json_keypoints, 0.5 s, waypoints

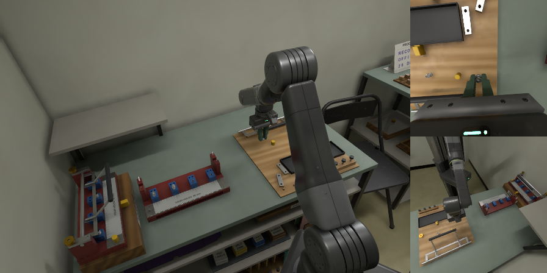R 435 -457 99, 0 0 -100, 59 81 0, 13. Base. Camera 107 386 851, 47 -62 -63, -84 -54 -10
{"arm": {"points": [435.2, -456.7, 219.1, 424.8, -470.2, 99.1, 444.4, -443.6, 99.0]}, "base": [0.0, 0.0, 0.000]}

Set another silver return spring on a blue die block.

{"arm": {"points": [522.2, -276.6, 252.2, 515.9, -284.2, 132.2, 527.7, -268.1, 132.2]}, "base": [0.0, 0.1, 0.000]}
